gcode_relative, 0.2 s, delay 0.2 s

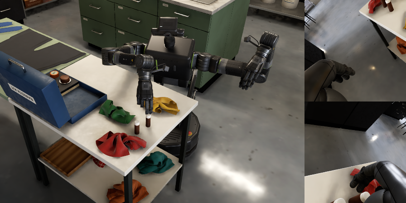R 679 28 118, 1 0 -100, 94 35 1, 44, tips 15 17 124, 24 76 125, 6 76 125, -10 40 66, -21 39 60. L 419 468 204, 0 0 -100, -90 43 0, 96, tips 15 12 123, 21 -106 124, 4 -106 125, -13 -107 122, -28 -104 102. Base. Camera 1781 335 1044, -77 -20 -61, -28 96 3

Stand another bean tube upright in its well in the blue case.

T1 G91 G1 X-1.4 Y0.7 Z-17.7 A0.0 B0.0 C0.0 S43.9
